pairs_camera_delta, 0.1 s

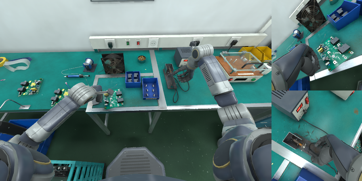R 277 -104 713, -59 29 76, 81 23 54, 40, tips 15 19 124, 21 74 125, 4 74 125, -12 75 122, -28 77 109. L -208 51 636, -1 62 79, 13 78 -61, 0, tips 18 -40 107, 19 -50 108, 7 -45 64, -10 -42 57, -22 -41 52. Base. Head -2 54. Camera 605, 0 -58 -81

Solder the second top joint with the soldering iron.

R: position x=-12 y=+4 z=+12 rotation rx=-1.6 ry=+0.9 rz=+1.2 grip=+1 thumb thumb_x=+0 thumb_y=+0 thumb_z=+0 index index_x=+0 index_y=+0 index_z=+0 middle middle_x=+0 middle_y=+1 middle_z=+0 ring ring_x=+0 ring_y=+0 ring_z=+0 little little_x=+0 little_y=+0 little_z=+0 | L: position x=+0 y=+0 z=+0 grip=+1 thumb thumb_x=+1 thumb_y=-5 thumb_z=-2 index index_x=+1 index_y=+4 index_z=-3 middle middle_x=+0 middle_y=+0 middle_z=+0 ring ring_x=+0 ring_y=+1 ring_z=+0 little little_x=+0 little_y=+0 little_z=+0 | base forward=+0 left=+0 turn_left=+0.0
